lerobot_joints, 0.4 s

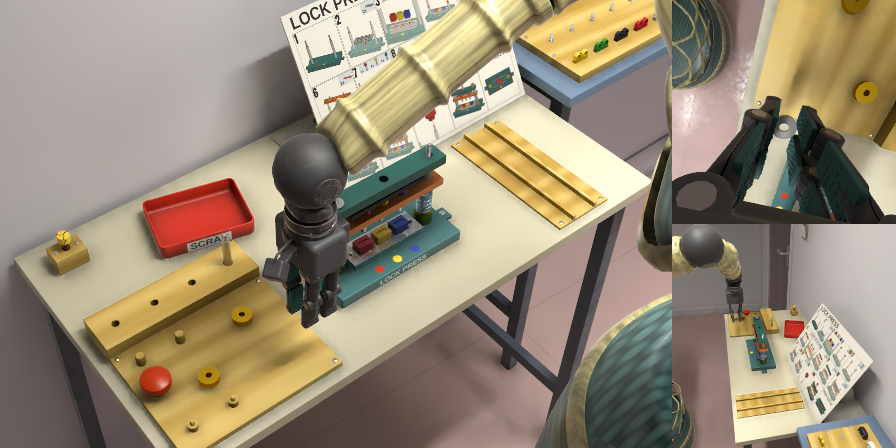R joints 119 24 57 118 106 61 -8, 601 15 110, 1 1 -100, 100 1 1, 19. Torso joints 575. Base. Camera -97 509 1117, 56 -43 -71, -61 -79 0
{"j1.pos": 119.0, "j2.pos": 23.9, "j3.pos": 57.3, "j4.pos": 118.0, "j5.pos": 106.1, "j6.pos": 60.9, "j7.pos": -8.5, "grip.pos": 17, "t1.pos": 575.4, "forward.pos": 0.0, "left.pos": 0.0, "turn_left.pos": 0.0}

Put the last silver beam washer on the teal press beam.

{"j1.pos": 123.2, "j2.pos": 34.1, "j3.pos": 55.3, "j4.pos": 120.5, "j5.pos": 107.7, "j6.pos": 64.9, "j7.pos": -16.6, "grip.pos": 12, "t1.pos": 575.4, "forward.pos": 0.0, "left.pos": 0.0, "turn_left.pos": 0.0}
